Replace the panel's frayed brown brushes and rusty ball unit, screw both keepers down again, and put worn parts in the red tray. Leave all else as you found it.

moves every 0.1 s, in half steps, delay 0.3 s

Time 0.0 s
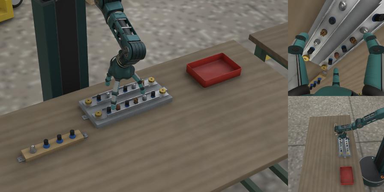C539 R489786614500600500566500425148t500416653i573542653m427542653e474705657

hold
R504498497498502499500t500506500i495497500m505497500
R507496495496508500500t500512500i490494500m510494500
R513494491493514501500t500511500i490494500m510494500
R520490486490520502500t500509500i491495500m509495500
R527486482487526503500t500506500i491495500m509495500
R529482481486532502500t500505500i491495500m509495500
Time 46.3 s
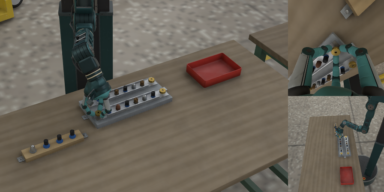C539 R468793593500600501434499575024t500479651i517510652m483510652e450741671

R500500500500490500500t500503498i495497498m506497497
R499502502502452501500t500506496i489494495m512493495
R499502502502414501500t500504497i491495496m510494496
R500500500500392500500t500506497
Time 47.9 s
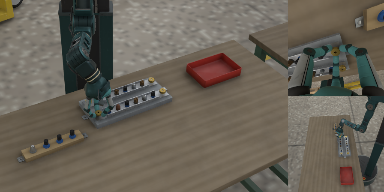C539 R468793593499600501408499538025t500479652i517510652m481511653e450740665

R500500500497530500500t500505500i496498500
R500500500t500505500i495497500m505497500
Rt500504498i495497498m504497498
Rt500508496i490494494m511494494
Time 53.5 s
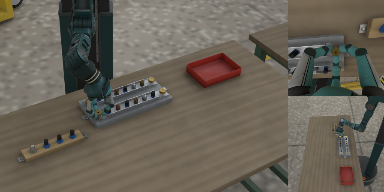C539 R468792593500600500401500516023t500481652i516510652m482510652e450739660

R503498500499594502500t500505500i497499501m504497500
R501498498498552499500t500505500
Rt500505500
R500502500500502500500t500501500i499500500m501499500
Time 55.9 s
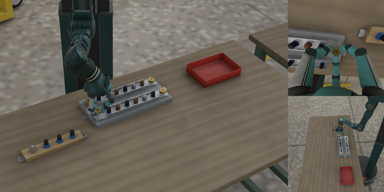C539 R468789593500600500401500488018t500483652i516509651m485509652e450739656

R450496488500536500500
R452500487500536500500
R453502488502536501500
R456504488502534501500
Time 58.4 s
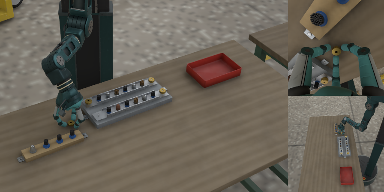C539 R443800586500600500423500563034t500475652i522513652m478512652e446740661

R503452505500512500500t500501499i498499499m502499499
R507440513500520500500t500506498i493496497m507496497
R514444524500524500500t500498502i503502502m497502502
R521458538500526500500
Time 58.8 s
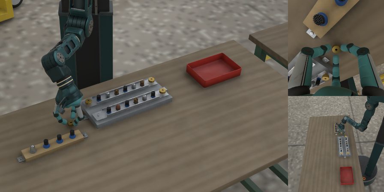C539 R443796586500600500424500565027t500478651i519511651m482511651e446740661

R529474550500530500500
R535490559500532500500
R537498566500532500500
R537500566500530500500
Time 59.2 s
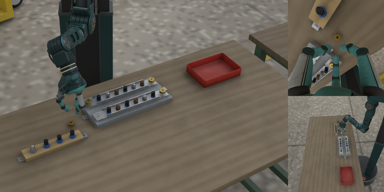C539 R446786591500600500435500576027t500478652i519511652m481511652e448740668

R531500556500526500500
R526502544500518500500
R516508528501510498500
R507512513503504500500
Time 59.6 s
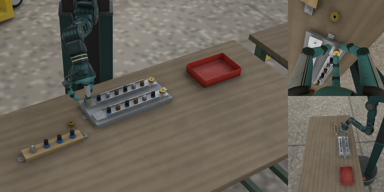C539 R454785606500600500456500590031t500476653i521512653m480512653e451740684

R502508504502502501500
hold
hold
R500500500
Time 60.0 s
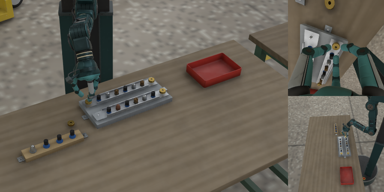C539 R457786611500600500463500593031t500476653i521512653m480512653e450739692

R500502500
R500510500
R500520500
R500526500
R502528501
R500522500
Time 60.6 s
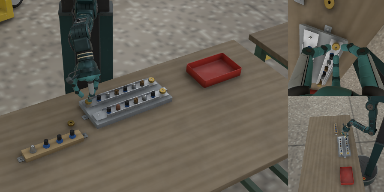C539 R457787611500600500463500593031t500476653i521512653m480512653e450739692

R500516500
hold
hold
hold
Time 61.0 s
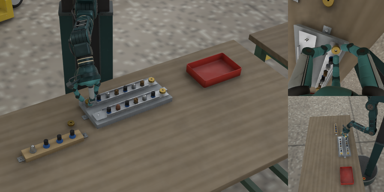C539 R457792611500600500463500593031t500476653i521512653m480512653e450739693

Rt500506500i496497500m505497500
hold
Rt500506500i495497500
Rt500501500i495497500m505497500
Rt500504498i497498498m504498498
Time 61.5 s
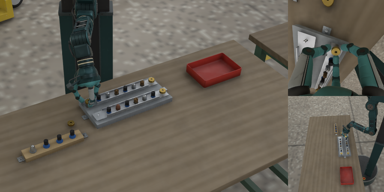C539 R457793611500600500463500593029t500477653i520512653m480511653e450738693

R500502500t500509496i491495495m510494495
Rt500514493i486492491m515491490
Rt500514493i484491491m516490490
hold
hold
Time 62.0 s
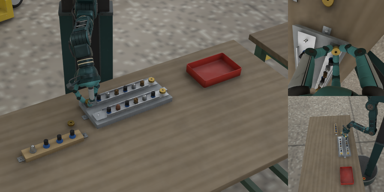C539 R457793611500600500463500593020t500482653i516509652m484509653e450738693

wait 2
Rt500519490i478487486m523486485
R500500500500496500500t500522488i474485482m527484481
R500500500500462500500t500523487m528484480
R500500500500424500500i474485482
R499500502501400498500
R499500502501390498500
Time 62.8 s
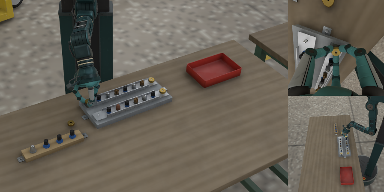C539 R457794611500600500462500592018t500483652i515509651m485509652e450739693

R499500502500384500500
R499500502500384500500t500520489i476487484m526485482
R499498502501416498500t500509496i489494494m512493494
R499498502501462498500t500499500i500500501m500500501
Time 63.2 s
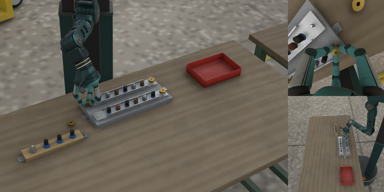C539 R457794611500600500414500551017t500483652i515508651m485509652e451740685

Rt500499500i501500500m499500500
R500500500500502500500t500499500i501501500m499501500
R500502500502534501500t500499499i501501499m498501499
R498500499502578501500t500497499i503501499m497502499
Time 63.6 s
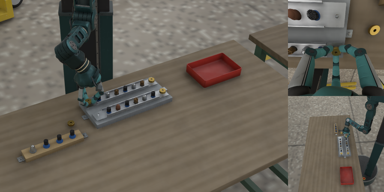C539 R457793611500600500400500494019t500482652i515509652m484509652e450741675

R499500502500608500500
R499500502499616502500t500498500
R502500501499612502500t500499500
R502498501499604502500t500499501i501501501m499500501
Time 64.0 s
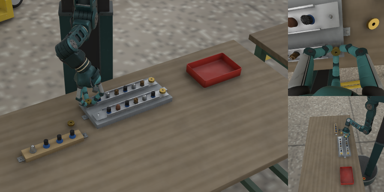C539 R457794611500600501402500520024t500480652i517510652m482511652e451741679

R501498498497582500500t500503501i498499501m503498501
R500500497497542500500
Rt500505500i497498500m504498500
R500500500500502500500t500505500i496498500m505497500
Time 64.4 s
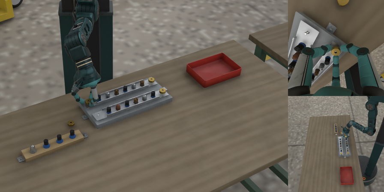C539 R457793611500600501446499584028t500478652i519511651m480511652e451739691

R502500501500482500500t500501500m501500500
R500500500500444500500i496498500
R499502502500412500500t500509496i491495495m511494494
R500502500500394500500t500518492i482490489m521488488
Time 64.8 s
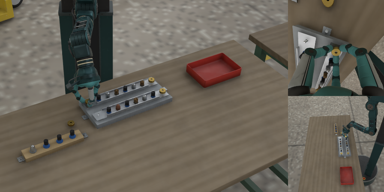C539 R457793611500600500463500593022t500482653i517510652m482510653e450739693

R501500498500388500500t500525486i474485481m528484481
R501500498500384500500t500525486i474485481m527484481
R501498498501394498500t500518491i481489488m520488488
R501498498501434498500t500505498i494497497m506497497
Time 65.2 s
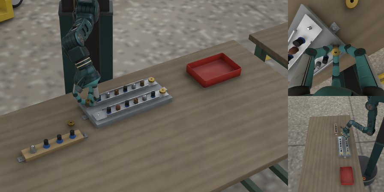C539 R457794611500600500427500568019t500482653i515509652m484509652e452740687

Rt500499500i501500500m499500500
Rt500498500i502501500m499501500
R500498500500512500500t500498500i502501500m499501500
R500500500500552500500t500498500i502501500m498501500
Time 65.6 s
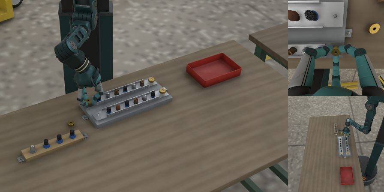C539 R457794611500600500400500496018t500482653i515508652m485509652e450741675

R500500500502592501500t500496500i503502500m496502500
R502500501502612501500m496502499
R502500501499614502500m498501500
R499500502499610502500
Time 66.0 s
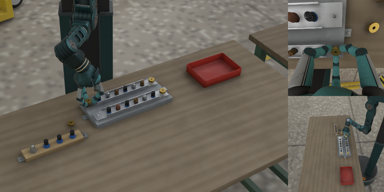C539 R457793611500600500400500501024t500480653i517510652m483510653e450741677

R499500502499600502500t500503499i500500501
R501500498497566500500t500506499i497498500m504498500
R501500498497528500500i496498500
Rt500505500i496497500m504498500
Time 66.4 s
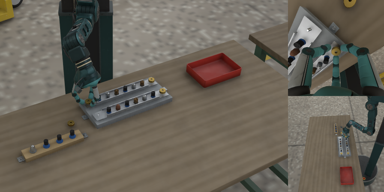C539 R457793611500600501430499572031t500476653i520511652m479512652e451739690

R500500500500498500500t500499500i496498500m504498500
R499500502500468500500t500499500i498499500m500500501
R499500502500430500500t500507496i491495495m509495495
R500502500500402500500t500518492i481489488m519489488
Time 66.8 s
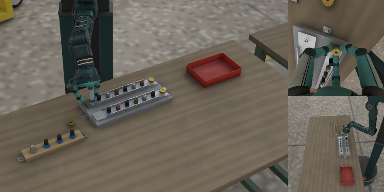C539 R457793611500600500463500593023t500481652i517510652m482510652e450738693

R501500498500390500500t500523488i476486483m526485482
R500498497500386500500t500524488i474485482m526484482
R500498497500384500500
R498498499500410500500t500511494i486492492m514492492
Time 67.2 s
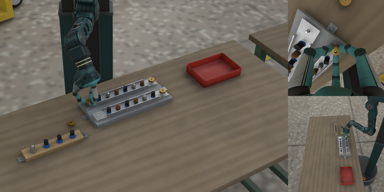C539 R457794611500600500428500570019t500482652i515509652m485509652e452739689

R498498499501452498500t500499500i499500500m500500501
Rt500498500i501500500m499501500
R500498497500500500500t500498500i501501500m499501500
R501500498499528502500t500499500i502501500m499501499
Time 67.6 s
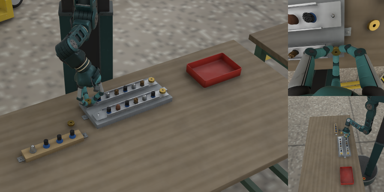C539 R457794611500600500400500500018t500483652i515509652m485509651e450741676

R500500500500570503500t500498499m498501499
R499500502502602501500i502501500
R499500502500614500500t500499500i502501500
R500500500497612500500t500499501i502501500m499501501
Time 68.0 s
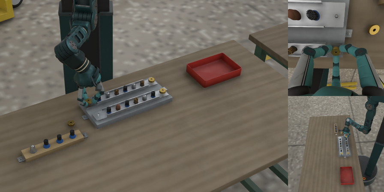C539 R457793611500600500400500501024t500480652i517510652m482510652e450741676

R502500501499606502500t500499501i502501500
R502500501499590502500t500502500i497498500m501499501
R501500498497552500500t500505500m504498500
hold
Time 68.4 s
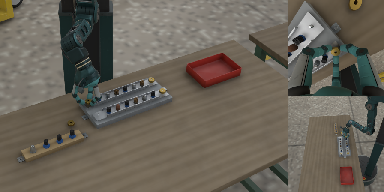C539 R457793611500600501422499563027t500478652i519511652m481511651e451739688

R500500500t500504500i496498500m504498500
Rt500501499i498499499m502499499
Rt500510495i487492493m514492493
Rt500518490i477487484m524486484
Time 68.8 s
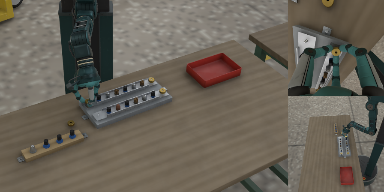C539 R457793611500600500463500593022t500481652i517510652m482510653e450739693

R500500500501488498500t500520489i475485483m526485483
R500500500501452498500t500516491i478488486m522487486
R500498500500418500500t500514493i481489489m519489488
R502498501500396500500t500513494i483490490m518489489
R500498500500388500500i484490491m517490490
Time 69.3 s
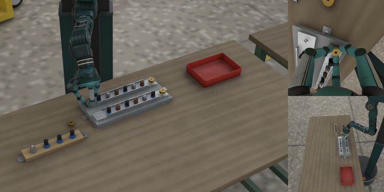C539 R457794611500600500462500593018t500483651i515509651m484509652e450739693

R500500500500384500500t500512495m516490491
R500500500500390500500t500510496i487492493m513492493
R500498500501426498500t500504499i495497498m505497498
R500498500501474498500t500500499i501500500m499500500
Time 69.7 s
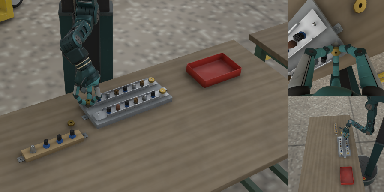C539 R457793611500600500411499546018t500483651i515509651m484509652e451740684

R499500502500534500500t500499500
R499500502502584501500t500498499i501501499m499501499
R499500502502610501500t500498500i502501500
R500500500500614500500t500498500i502501500m498501500
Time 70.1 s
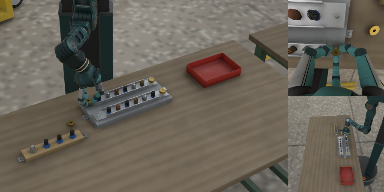C539 R457793611500600500400500495020t500482652i516509652m483510652e450741675

R500500500497610500500
R500500500499604502500i501501501
R500500500499574502500t500504501i497498501m503498501
R501498498497536500500
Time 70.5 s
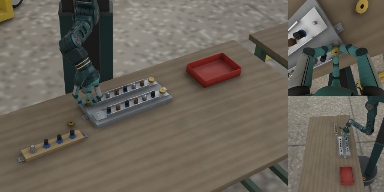C539 R457793611500600501420499560025t500479652i518510652m482510652e451740686

Rt500504500i496498500m504498500
Ri497498498m503498498
R499502502500474500500t500506497i493496496m507496496
R499502502501436498500t500509495i490494494m511493494
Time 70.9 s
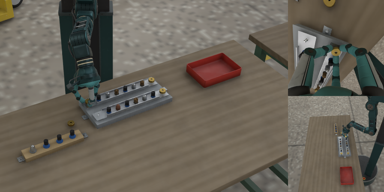C539 R457793611500600500461499592024t500480653i517510653m482511653e450739693

R500500500501408498500i490494494
R500500500500392500500t500510495i489493494m513493493
R500500500500384500500t500511495i487492493m514492493
R500498500500384500500t500512494i485491492m515491492
